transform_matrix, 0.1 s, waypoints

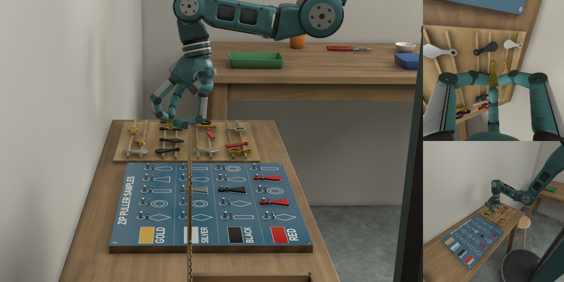R 494 3 864, 43 -6 -90, 80 -44 41, 17, tips 0 -17 137, 14 8 137, -15 9 136. Base. Camera 461 1393 1302, -4 -94 -33, -100 4 2
matrix: 0.420 0.801 0.426 0.494 0.897 -0.438 -0.061 0.003 0.137 0.408 -0.903 0.864; gripper: 0.017; thumb: 0.000 -0.017 0.137; index: 0.014 0.008 0.137; middle: -0.015 0.009 0.136
base: 0.000 0.000 0.000

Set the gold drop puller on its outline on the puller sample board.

matrix: 0.582 0.718 0.382 0.497 0.791 -0.608 -0.064 0.020 0.186 0.340 -0.922 0.862; gripper: 0.002; thumb: 0.000 -0.015 0.135; index: 0.011 0.006 0.135; middle: -0.012 0.007 0.135
